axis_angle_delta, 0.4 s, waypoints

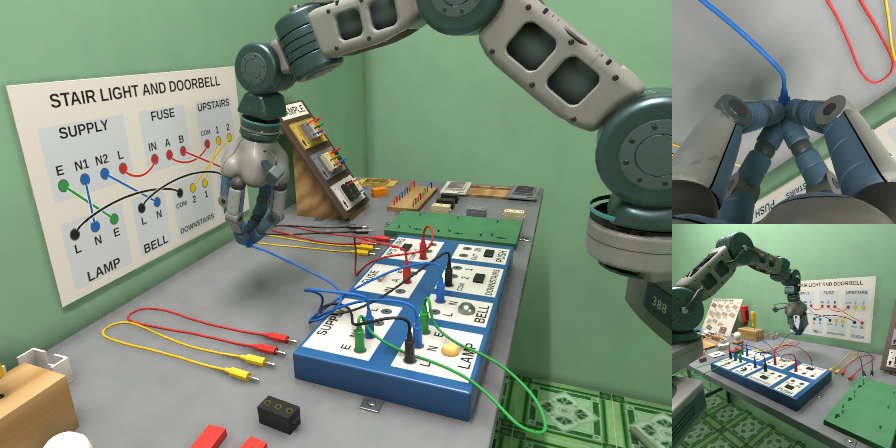R 665 -336 121, 21 -13 -97, 82 -52 25, 1, tips 0 -12 159, 13 0 160, 0 8 158, -10 0 157. Base. Camera 651 449 396, -16 -93 -33, -98 18 -5

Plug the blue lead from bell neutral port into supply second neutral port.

position: -4.1 6.4 10.9; rotation: 0.55 -0.38 -0.74 27.1; gripper: 0.0; thumb: 0.0 2.3 -1.4; index: -3.4 0.0 -2.4; middle: 0.0 -2.9 -2.1; ring: 2.8 0.0 -2.0
base: 0.0 0.0 0.0
